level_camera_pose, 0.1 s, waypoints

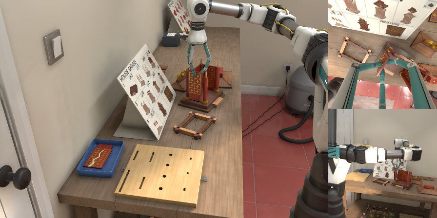R 131 565 1335, -1 100 1, 52 0 85, 15, tips 0 -5 199, 16 9 199, -16 9 199. Base. Camera 724, -1 49 87, 100 2 0
R533641584499600501552500585015t500500500i500500500m500500500 B500500500

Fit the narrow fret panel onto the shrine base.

R535642588500600500552500585012t500511496i500492499m501492499
